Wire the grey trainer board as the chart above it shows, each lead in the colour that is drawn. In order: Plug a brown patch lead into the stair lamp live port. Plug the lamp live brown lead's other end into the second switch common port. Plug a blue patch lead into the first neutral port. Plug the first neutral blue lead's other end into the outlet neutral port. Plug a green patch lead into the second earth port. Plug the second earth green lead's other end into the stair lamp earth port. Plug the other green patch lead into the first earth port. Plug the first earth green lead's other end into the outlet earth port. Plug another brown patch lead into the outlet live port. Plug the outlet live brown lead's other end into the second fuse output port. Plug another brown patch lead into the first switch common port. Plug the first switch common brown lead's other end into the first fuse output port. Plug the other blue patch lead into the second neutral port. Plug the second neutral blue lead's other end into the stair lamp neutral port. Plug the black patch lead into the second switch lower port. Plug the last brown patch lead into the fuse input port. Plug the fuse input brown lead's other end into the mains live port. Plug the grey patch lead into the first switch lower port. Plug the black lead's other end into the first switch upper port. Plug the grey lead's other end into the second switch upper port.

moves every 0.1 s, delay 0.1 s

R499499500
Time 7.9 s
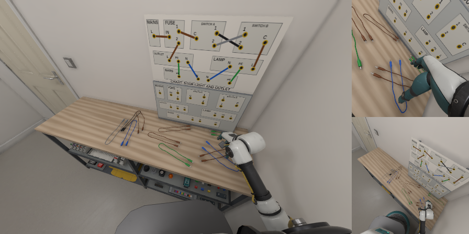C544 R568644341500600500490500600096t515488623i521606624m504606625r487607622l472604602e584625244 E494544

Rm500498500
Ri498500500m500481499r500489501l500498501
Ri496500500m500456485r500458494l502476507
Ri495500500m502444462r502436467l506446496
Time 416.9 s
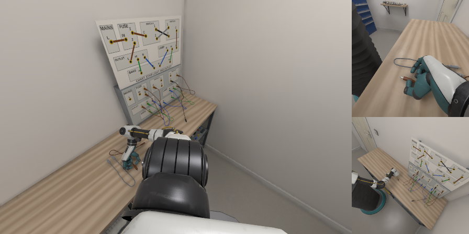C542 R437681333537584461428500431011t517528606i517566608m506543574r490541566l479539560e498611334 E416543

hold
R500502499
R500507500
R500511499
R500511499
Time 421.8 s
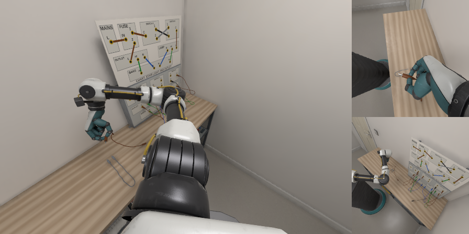C542 R425603330552581473415546474000t518534606i519554609m506545563r490543556l478542551e499570356 E416543

R493457456504521500500
R485461454500521504500
R477465456496521507500
R471471468496523509500
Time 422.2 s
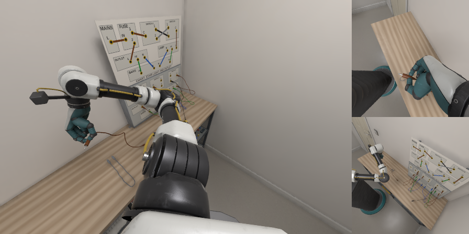C542 R421587314542583464410545500000t518534606i519554609m506545563r490543556l478542551e492573355 E416543

R468477483497525510500
R469488503500528508500
R473498520503529505500
R480509536507529502500
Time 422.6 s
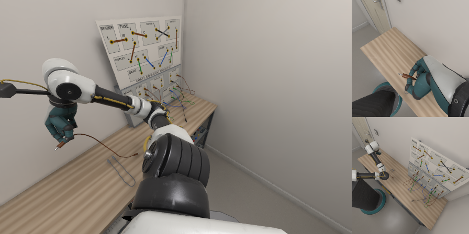C542 R409580310517586452411534529000t518534606i519554609m506545563r490543556l478542551e480584349 E416543

R486517546509527500500
R493522552511526498500
R498523555512524497500
R503523556513523496500
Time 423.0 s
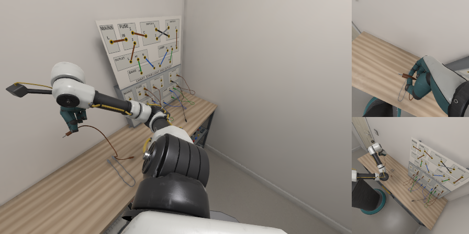C542 R404587327501591458427530561000t518534606i519554609m506545563r490543556l478542551e481588347 E416543

R506523557514523496500
R509524556514524496500
R512523555513524496500
R514523555513525496500
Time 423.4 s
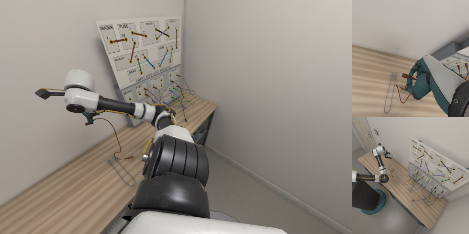C542 R405596349495596474451521585000t518534606i519554609m506545563r490543556l478542551e487589348 E416543

R516521554513525497500
R518521553513525498500
R521521554513525499500
R523520553514525500500
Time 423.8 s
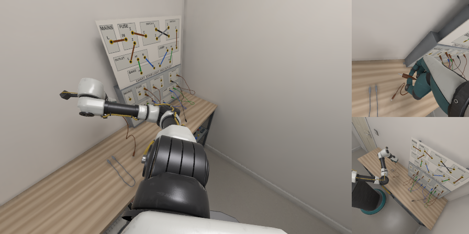C542 R411605370493599491482507598000t518534606i519554609m506545563r490543556l478542551e493589349 E416543

R525519552514524501500
R526518551515524502500
R528517550515523503500
R530515549516522504500
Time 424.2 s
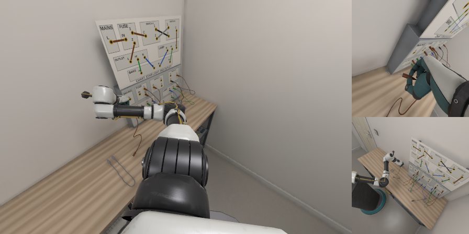C542 R421613391491599511513490599000t518534606i519554609m506545563r490543556l478542551e500587350 E416543

R532513549517521504500
R534509548518519505500
R534507547520518505500
R534502547521515505500
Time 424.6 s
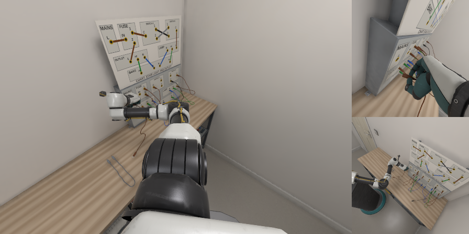C542 R433618411492593535540471587000t518534606i519554609m506545563r490543556l478542551e505585351 E416543

R532501544521513505500
R525497540519510505500t501517489i504481485
R516496534516507505500
R504497524512504504500
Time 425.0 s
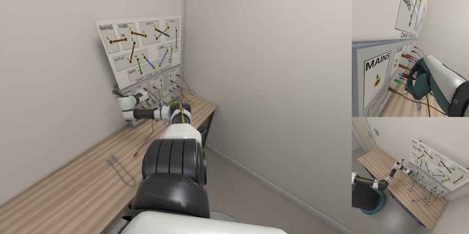C542 R443618429493581558555454570000t518534606i519554609m506545563r490543556l478542551e507586350 E416543

R496499514508501503500
R494499505
hold
hold
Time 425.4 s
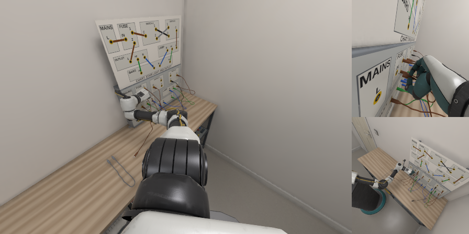C542 R443618435492575566558450565000t518534606i519554609m506545563r490543556l478542551e503593347 E416543

hold
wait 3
R501498498
hold
hold
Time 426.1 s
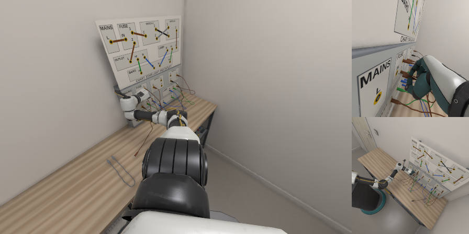C542 R443618435492575566558450565000t518534606i519554609m506545563r490543556l478542551e503593347 E416543

R500498498
hold
hold
R500499500500501500500
R501501502501502501500
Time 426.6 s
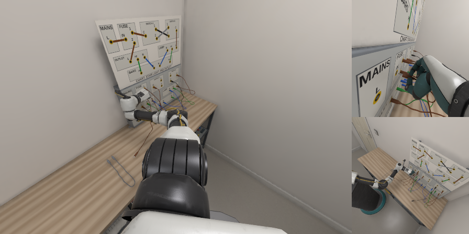C542 R443618435492575566558450564000t518534606i519554609m506545563r490543556l478542551e503593347 E416543

R502502503501503501500
R501502503501502501500
R499499502
R497499501
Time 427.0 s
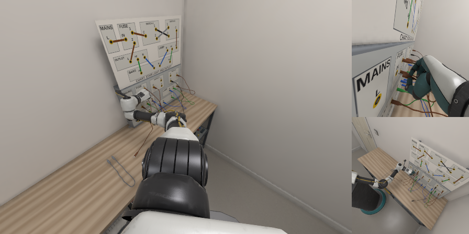C542 R443619436493574566560450562000t518534606i519554609m506545563r490543556l478542551e501595346 E416543

R496498501
R496497501
R496494500
R496493499
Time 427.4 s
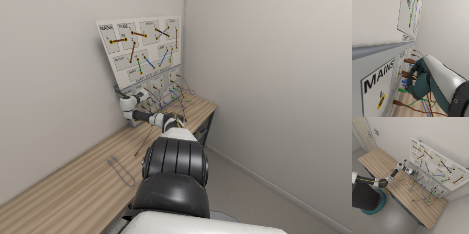C542 R442619437493574566560450562000t518534606i519554609m506545563r490543556l478542551e498597345 E416543

R496494499
R496496500
hold
R497497499
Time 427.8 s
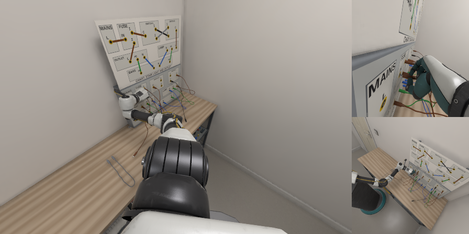C542 R441618438493574566560450562000t516535606i519554609m506545563r490543556l478542551e496597344 E416543

hold
hold
hold
hold
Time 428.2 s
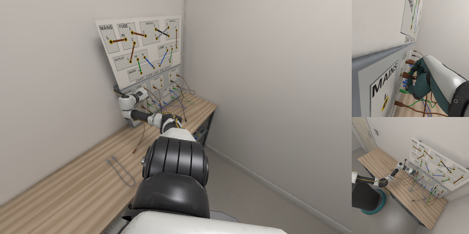C542 R441618438493574566560450562000t517534607i519554609m506545563r490543556l478542551e496597344 E416543

hold
hold
hold
hold
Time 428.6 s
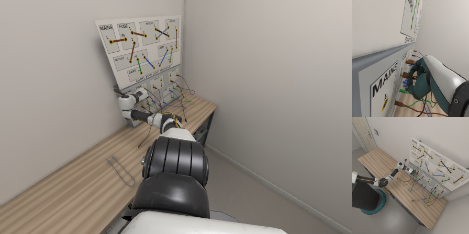C542 R441618438493574567560450562000t517534607i519554609m506545563r490543556l478542551e496597344 E416543

hold
Rt503517490i504480484
hold
hold
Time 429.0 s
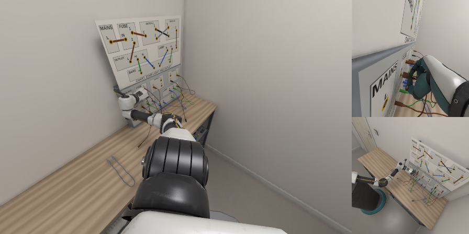C542 R440618438493574567560450562000t517534607i519554609m506545563r490543556l478542551e496597344 E416543

hold
hold
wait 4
Rt504519487i505479482
R498498499t504522485i506477479
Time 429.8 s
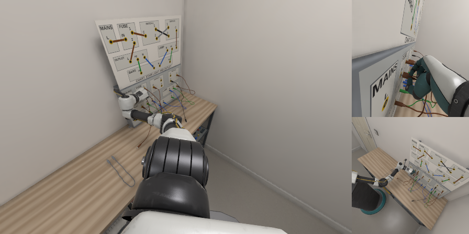C542 R440618438493574567560450562000t517534607i519554609m506545563r490543556l478542551e496597344 E416543

R496498499
R495498500
R494498501t504522485i506476479
R494498501
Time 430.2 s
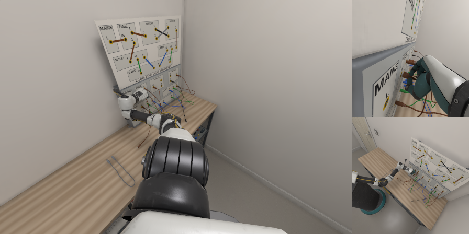C542 R440618438493574567560450562000t517535607i519554609m506545563r490543556l478542551e494598344 E416543

R493498501
R493499502
R493499502
R493499502
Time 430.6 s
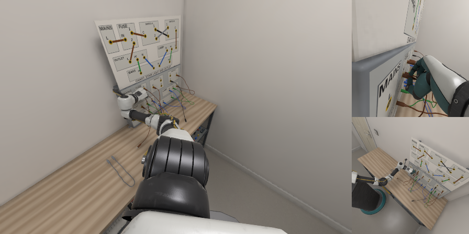C542 R438618439493574567560450562000t517535606i519554609m506545563r490543556l478542551e491599343 E416543

R492499502
hold
R493499502
Rt505522485i506476480
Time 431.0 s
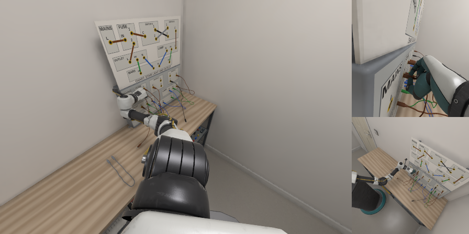C542 R437618440493574567560450562000t516535606i519555609m506545563r490543556l478542551e489599343 E416543

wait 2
R497499500t503513493i504485490
R499498499500500500500t500501499i500498499
R500498498t500498500i500502500
R500497498t500496500i500504500
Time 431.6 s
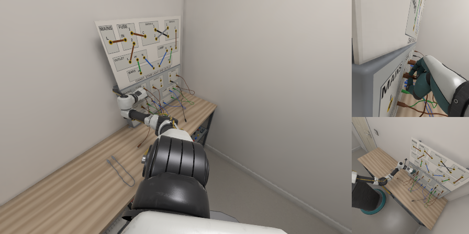C542 R438618440493574567560450562000t516535606i518555609m506545563r490543556l478542551e490599343 E416543

R502494493t500491500i499511499m500499502r500499502l500499501
R504489486498498499500t501492501i499512498m500499506r500498503l500498504
R501488475494493497500t501497500i499508498m500498507r500497505l501497504
R496492467489488494500i500501499m500499507r500499506l501499505
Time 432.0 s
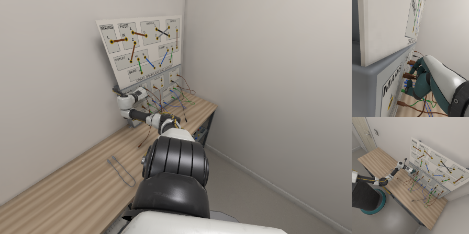C542 R439617437493575566560450563012t516527606i518565608m506544565r490542558l478541552e496597344 E416543

R489503463484483492500t501502500m500500506
R483513465482480490500r500500504l500500503
R480520467480478489500r500500502
R481524469480478489500r500500502l500500502
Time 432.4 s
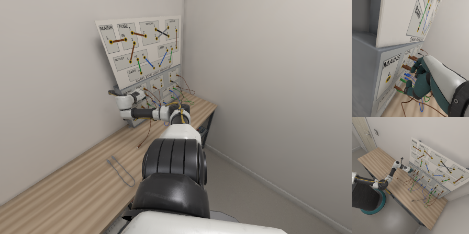C542 R435618424488586550541458581012t517528607i518566607m506544573r490541564l478539557e506586351 E416543

R483526470479478490500
R486528472479478491500r500500501
R488528474479478493500e498451513
R491527477480479495500e497464509
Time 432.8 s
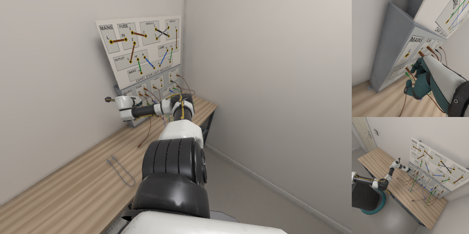C542 R429628412490597523511478597011t517528607i518566607m506544574r490541566l478539559e509575354 E416543

R494519483485485497500e498485503
R497509491e501504499
Re501504499
R501498498
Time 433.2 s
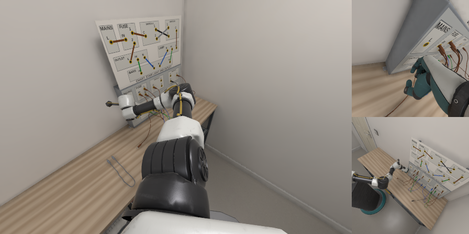C542 R426637405492600502490497599011t517528607i518566607m506544574r490541566l478539559e509567356 E416543

hold
hold
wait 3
R501499498499499500500
R502502497498498499500e502505499
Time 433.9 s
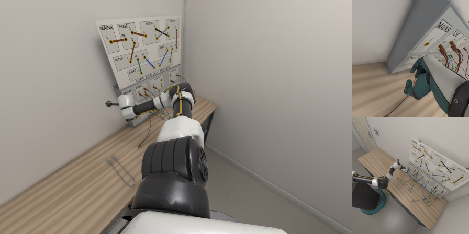C542 R426637405493600502490498599011t517528607i518566607m506544574r490541566l478539559e509566356 E416543

R503506495496497498500e503507497
R505511492494495498500e502508499
R505516489492493497500e504507497
R506519486490490497500e503508498
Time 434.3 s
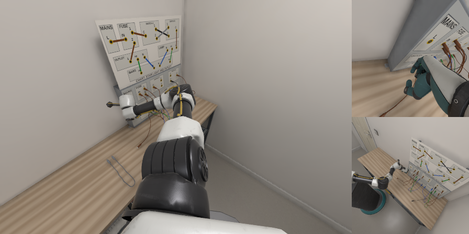C542 R427640404494600497486503599011t517528607i518566607m506544574r490541566l478539559e509568356 E416543

R507523483488488497500e504511497
R507525480486486498500e504511497
R506526478486485499500
R505527475485483501500
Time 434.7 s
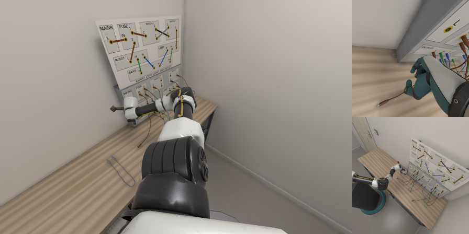C542 R430649398500598481472518594011t517528607i518566607m506544574r490541566l478539559e510571355 E416543

R504526474486482503500
R504525473486482506500
R502524473488482508500
R500522473489482511500
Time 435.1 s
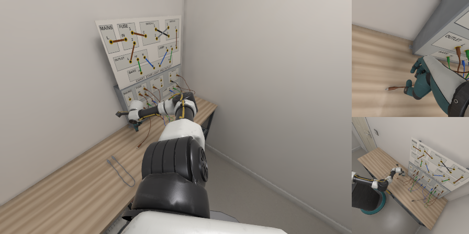C542 R431659388503593464451533581011t517528607i518566607m506544574r490541566l478539559e512576354 E416543

R498520474491483512500
R498518477493485514500
R496516479495487515500
R496514481497489515500
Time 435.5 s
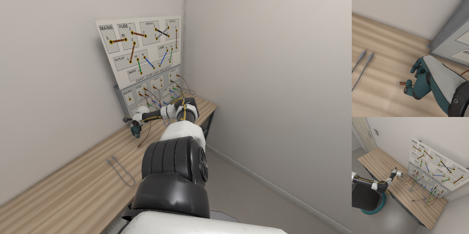C542 R430668378499588452430533563011t517528607i518566607m506544574r490541566l478539559e514581351 E416543

R495512483499490515500
R495510486500492515500
R495509489501494514500
R495508491503496512500
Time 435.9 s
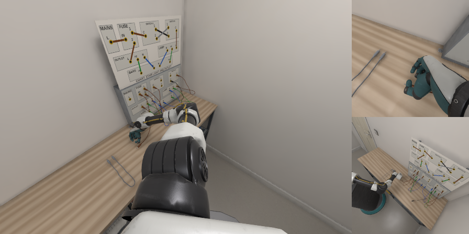C542 R428673372488585449417520552011t517528607i518566607m506544574r490541566l478539559e516586349 E416543

R496507493503498510500
R496505494503499508500
R497504496503499507500
R497503497503499505500
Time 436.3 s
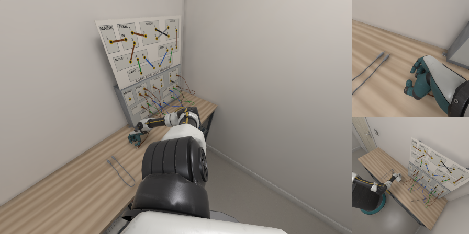C542 R427676370478584451413506550011t517528607i518566607m506544574r490541566l478539559e517590347 E416543

R498501498502500503500
hold
R500499498
hold
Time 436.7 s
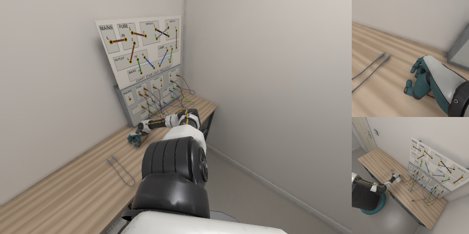C542 R426677369474584453413500549011t517528607i518566607m506544574r490541566l478539559e517592346 E416543

hold
R507502503
R515505508500499501500
R521508511
R520508511
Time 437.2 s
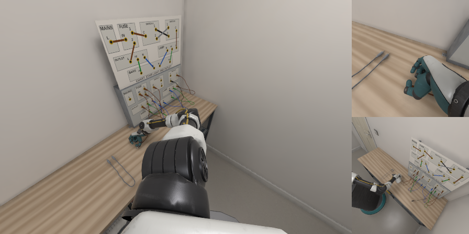C542 R429679371474584453413500549011t517528607i518566607m506544574r490541566l478539559e517591347 E416543

R515506508
R509503504
hold
R501499499
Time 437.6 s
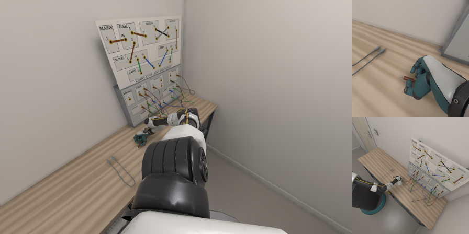C542 R434682374473584453413499549011t517528607i518566607m506544574r490541566l478539559e517591346 E416543

R500499499
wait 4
R499498499
hold
hold
R499498499
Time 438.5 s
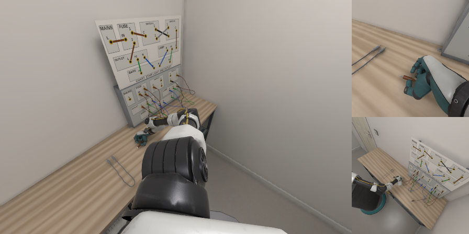C542 R435682374473584453413500549011t517528607i518566607m506544574r490541566l478539559e517591346 E416543

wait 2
R500502499501502499500
R500505499
R500507499
R499507499500501500500
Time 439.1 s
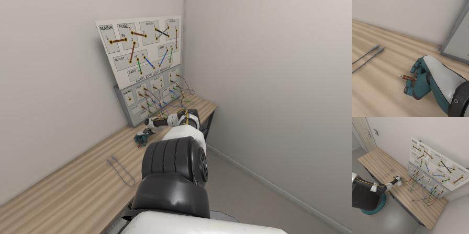C542 R435683375473585454413500550011t517528607i518566607m506544574r490541566l478539559e517592346 E416543

R499505499
R499504498t500505500i500495501
R500502499
R500502498i500495500
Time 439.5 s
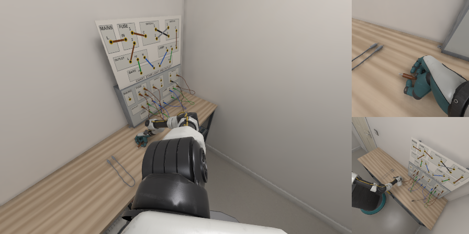C542 R435686375473584454414500551011t518529606i518565608m506544574r490541566l478539559e516595344 E416543

R500503498i501495500
Ri501495500
Rt499501500i500495500
R500502498t499503500i500495500
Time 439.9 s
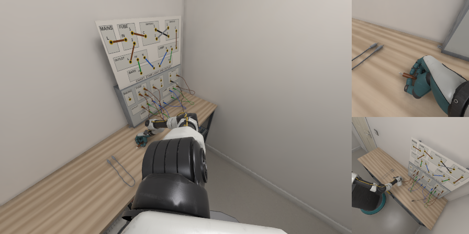C542 R434686375473585454414500551003t518533606i519559608m506544574r490541566l478539559e515596344 E416543

Rt499501500i499500500
R500501498t500507497i501494497m500500499r500500499l501500499
R500498498t501514493i503487493m500500497r500500497l501500498
R500493498t502519489i504483489
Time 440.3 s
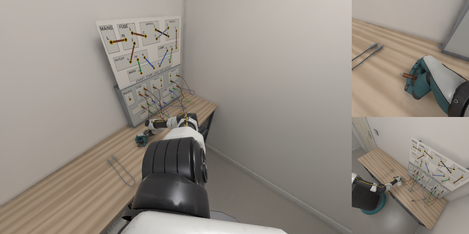C542 R434686375473585454414500551001t518534606i519557607m506544574r490541566l478539559e515596344 E416543

R500486498i504483489m500500497r500500497l501500497
R500481498t502515492i503486491m500500497r500500497
R500485498t501510496i502490495m500500497l501500498
Rt501508497i502492496m500500497r500500497l500500498
